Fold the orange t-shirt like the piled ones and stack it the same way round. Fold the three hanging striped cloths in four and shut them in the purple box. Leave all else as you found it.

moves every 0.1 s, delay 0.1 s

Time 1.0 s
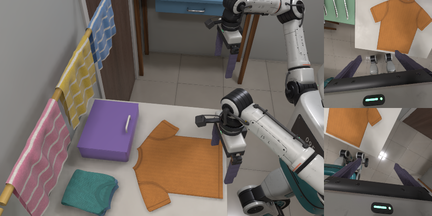C548 R564692482500600500483500599128e627651513 L550702378500600500483500599128e600647323

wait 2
R499501498498501500500
R498502494496502501500
R497503490493504502500e504504504
R496503486490506503500e506505505
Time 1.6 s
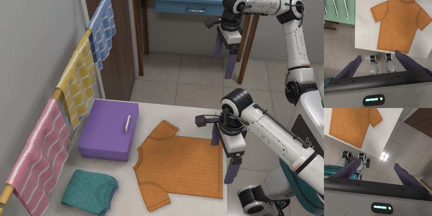C548 R563693480498600494487506599128e628652514 L550702378500600500483500599128e600647323

R495502482487507503500e506507506
R494501477484508503500e506510508
R493499472481510503500e506512509
R492495469477512502500e507514510
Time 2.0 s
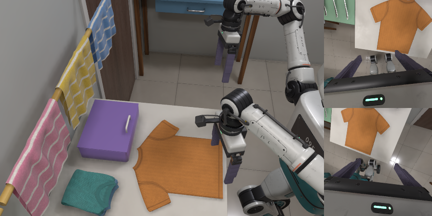C548 R561693470491595471499529596128e631656518 L550702378500600500483500599128e600647323

R491490466474513500500e506516511
R490484463471515499500e506518511
R489478462468516497500e506521512
R488469463465517494500e504523512
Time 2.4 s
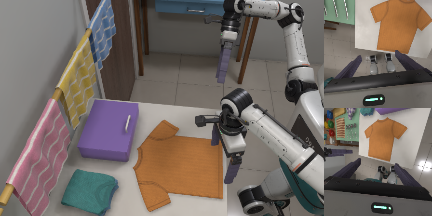C548 R556686453482574436520567572128e633664522 L550702377500600500483500599128e600648323

R487461466462517491500e502524512
R486454471460516487500e501525511
R484449477458515483500e498526510
R482445485455514479500e496530510
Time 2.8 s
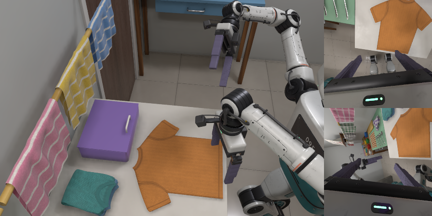C548 R549663439470523407552586505128e634674527 L550702377500600500483500599128e600647323

R480444494454512475500
R477448502453509470500
R473454509453506466500e488527505
R469462513453502462500e484528504
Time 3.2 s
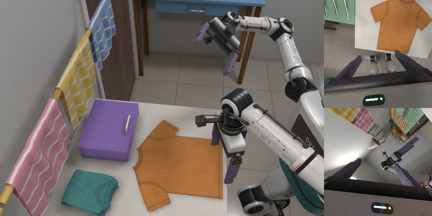C548 R540643441459479411577543454128e630686530 L550702378500600500483500599128e600647323

R468473512453498458500e481526502
R469485507453493453500e481522500
R473496498454488449500e479518498
R479510486456484446500e477515496
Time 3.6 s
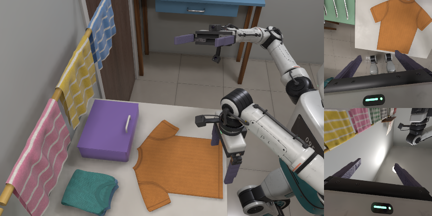C548 R526636443441457431578449465128e621696530 L550702378500600500483500599128e600648323

R486522474460482445500e475513494
R493534463466482444500e475507494 Le499499499
R499544458472484445500e476502493 Le499502499
R501551458475487444500e474500491
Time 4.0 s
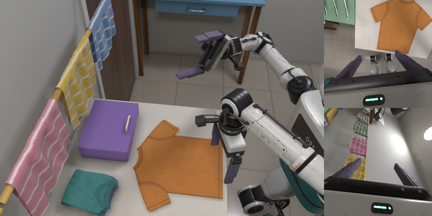C548 R523653426429481432500404527128e611699528 L550702378500600500483500599128e600647323

R497548468482494453500e475499490 Le500500499
R490543482486501461500e477498490 Le500502500
R485537491487507466500e478499489
R482531498488511471500e477499488
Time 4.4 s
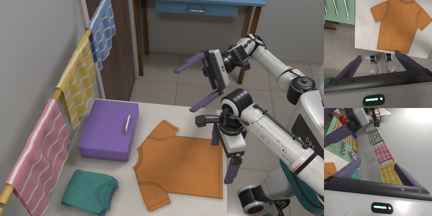C548 R519670419424506435454424546128e600699523 L550702377500600500483500599128e599648323

R480526502489513474500e477497486
R481523505489514477500e480495487
R483521506488515480500e483495488
R485519508488516482500
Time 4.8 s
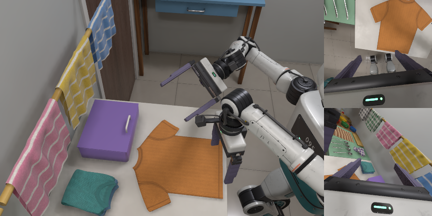C548 R511680420418524449444453568128e591697518 L550702378500600500483500599128e599648323

R487516508489517484500
R489514508490516487500
R491511508490515489500e487496488
R492509508491515491500e489493490
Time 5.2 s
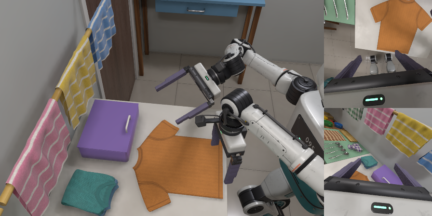C548 R506687424413535465456478587128e584697512 L550702378500600500483500599128e599648323

R494507507492514492500
R495506506492513494500
R496505506493511495500
R497504506494509496500
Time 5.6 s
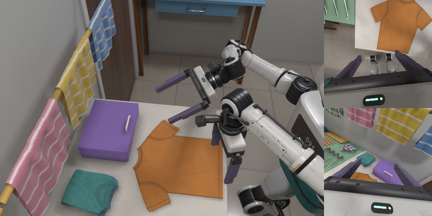C548 R503690427411541479474494596128e580695508 L550702377500600500483500599128e599648323

R498502505495508497500e496495495
R499502503496507498500
R499501502498505499500
R499500502499503499500
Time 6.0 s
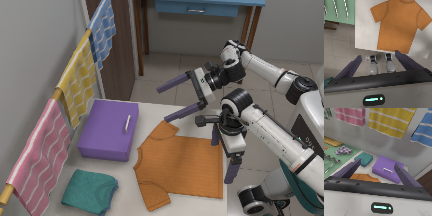C548 R503690428411542484483499598128e578694506 L550702377500600500483500599128e599648323

R500500501
hold
hold
hold
B504500494
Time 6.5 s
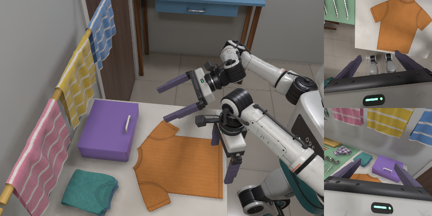C548 R503690429411543485484500599128e578693505 L550702378500600500483500599128e599648323

B514500479
R499501501 B527499461
R498502502 L498501501 B537498448
B542498440
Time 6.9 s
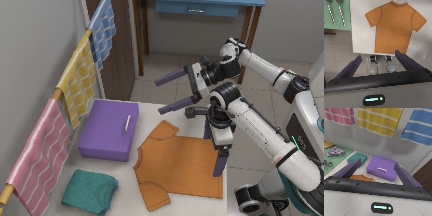C548 R496691448410543497497500600128e579693512 L535702391500600500496500600128e582648328

R500500501 L500500501 B541498439
B537498445
B529499458
B518499474
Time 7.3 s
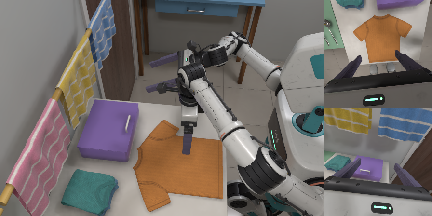C548 R490691469410543510511500599128e584694522 L521702407500600500511500599128e555648341

hold
R501499498 L501499499
R500499498
hold
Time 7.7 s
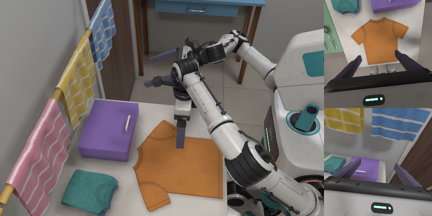C548 R490690471410543511512500599128e584694523 L520702409500600500512500599128e552648342

hold
hold
hold
R507504497499500494460 L497503495500500500460
R514507494498500489460 L494507490500501500460
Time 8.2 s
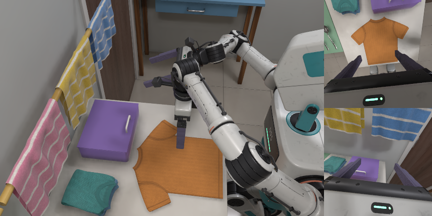C548 R490691471411544511513500599128e583693523 L520702409500600500512500599128e552648342

R520509490499500487460 L493511486500501500460
R525512488499500486500 L491513484
R529514485498500486500 L490516482500500500460
R532515482498501486460 L488518480500500500460
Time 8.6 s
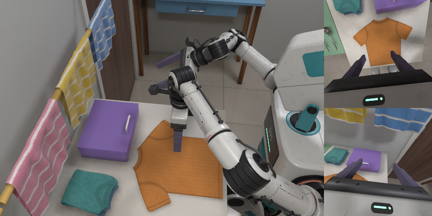C548 R500695466421561510512500599096e580689520 L516707402500600500513500599078e550651335

R535516479498500485460e493484491 L487520479500500500471
R537517478498500485467e500475494 L486523477e496508482
R538518477498500486500e503471494 L486524477e497508482
R537518475498500486500e503471492 L486524477
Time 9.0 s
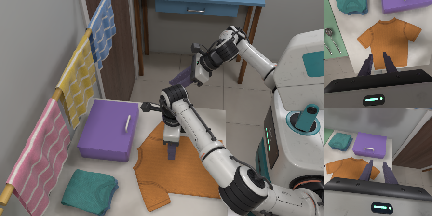C548 R516703457436577508513500599034e579680517 L510717392500600500513500599039e548655327

R535519474498500485500e498476489 L485525477
R532519474498500485500e491485486 L486526477
R530519472498500486500e489486483 L487526478
R528519469498499487500e489485481 L487525481
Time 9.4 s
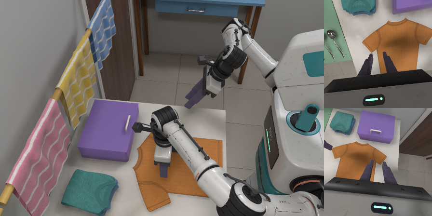C548 R531711445454589506513500599034e576671511 L504728382500600500513500599039e546660319

R528519465498499487500e484489477 L488523483
R527520463498500487500e479494472 L490522485
R525521461498500487500 L493520488
R524521459498500487500 L494518491
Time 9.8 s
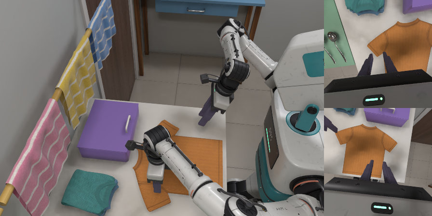C548 R544720430472596504513499599034e567668499 L499738375500600500513500599039e544665315

R522522459498500487500 L495516494
R519522459498500488500 L497515495
R515523461497500488500 L498514496
R512523462497500488500 L497514497
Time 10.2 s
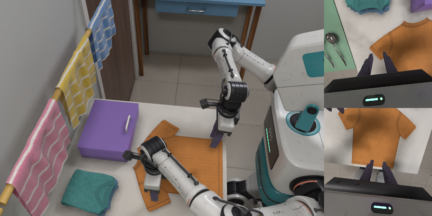C548 R553730411491600502513499599034e557671483 L498746372500600500513500599039e543669313

R508525463 L497513498
R506527463499499498500 L498512498
R504529464 L499510498
R502529466 L499510499
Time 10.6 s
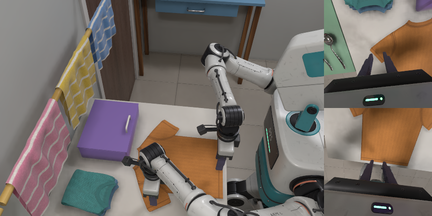C548 R556741395500600501513499599034e551676467 L496751371500600500513500599039e542671313

R502526472 L500509499e499500501
R501522479 L500508500
R500519486 L500507501
R500515492 L500507500
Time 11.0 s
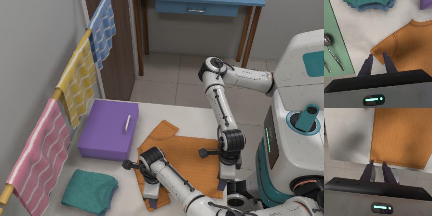C548 R557753383500600500513500599034e549681457 L496755371500600500513500599039e542672313

R500512496 L500506500
R500509497 L500505500
R500505499
hold
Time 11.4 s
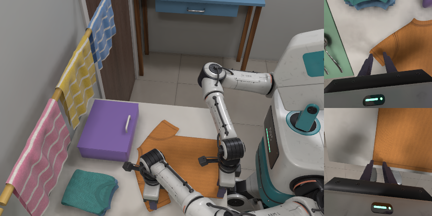C548 R557758381500600500513500599034e549683456 L496758371500600500513500599039e541673313

hold
hold
R500503500 L500503501
R500506501 L500507501
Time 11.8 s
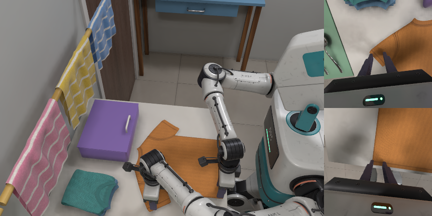C548 R557758381500600500513500599034e549684456 L496758371500600500513500599039e541673313

R500506501 L500507501
R500504500 L500505500
R500503500 L500503500
R500502500
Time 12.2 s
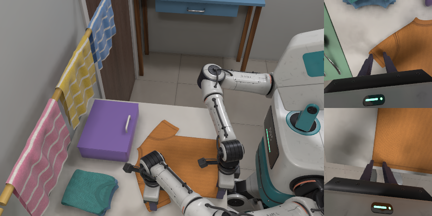C548 R557760382500600500513500599034e548685456 L496761371500600500513500599039e541674313

R500501500 L500501500
hold
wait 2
R500501500
L500501500
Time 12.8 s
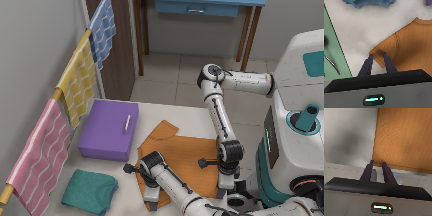C548 R557761382500600500513500599034e548685456 L496761371500600500513500599039e541675313

R500502500 L500502500
hold
R500501500
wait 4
R500501501500500500493 L500501501500500500493
R500501502500500500490 L500501502500500500490
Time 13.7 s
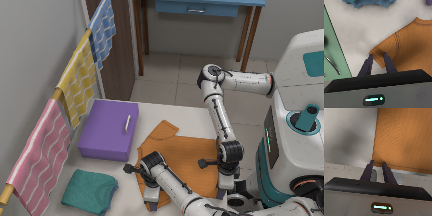C548 R557761382500600500513500599034e548685456 L496761371500600500513500599039e540675314

R500501503500500500490 L501501503500500500490
R500501503 L501501503
R500501502500500500490 L500501503500500500490
R501501502500500500490 L500501504500500500490
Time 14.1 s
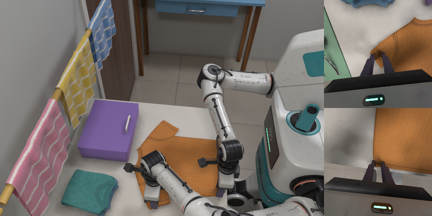C548 R557761383500600500513500599018e548685457 L497761372500600500513500599029e540675314

R501501503500500500492 L500501504500500500490
R500501503500500500493 L500501503
R500501502 L500501503
R500501502500500500495 L501501504500500500491
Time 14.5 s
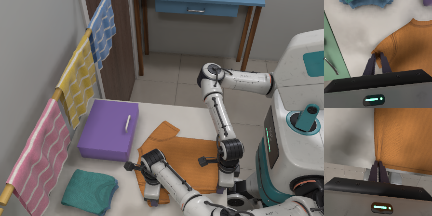C548 R557761384500600500513500599005e548685458 L497761374500600500513500599019e540675315

R500501503 L501501504500500500491
R500501503 L500501503501500500491
R500501502
L500502500500500500495
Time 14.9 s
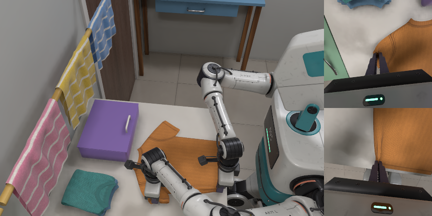C548 R557761385500600500513500599003e548685459 L497761375500600500513500599009e540675316

L500502500500500500495
hold
hold
hold
L500501500500500499490e498507499
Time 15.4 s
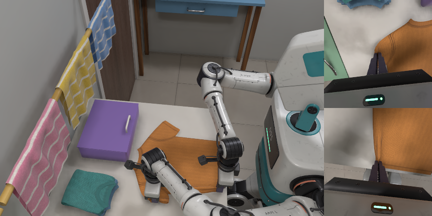C548 R557761385500600500513500599003e548685459 L497761375500600500513500599004e540675316

Le496518494
L500502500e496524491
Le496527492
Le496528494
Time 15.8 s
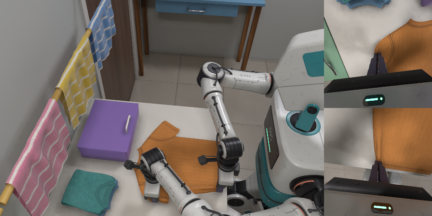C548 R557761385500600500513500599003e548685459 L497761375500600500513499599004e538684313

Le497528495
Le497531497
Le498532498
Le498528500
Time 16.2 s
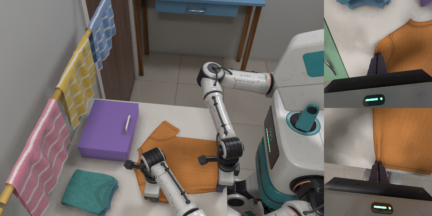C548 R557761385500600500513500599003e548685459 L497761375501600501513499599004e537697311

Re500502499 Le499528503
L500501500e500529504
Le500529507
Le501528508
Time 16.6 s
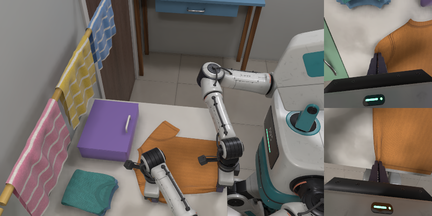C548 R557761385500600500513500599003e548685459 L497761375501600501513499599004e537709313

R500499500499500500500 L500497500499500501500
R500496500497500500500 L500491501498500501500e498493503
R500494500495500501500 L500486503497500500500e496482505
R500493500495500501500 L500485504497500500500e496480506
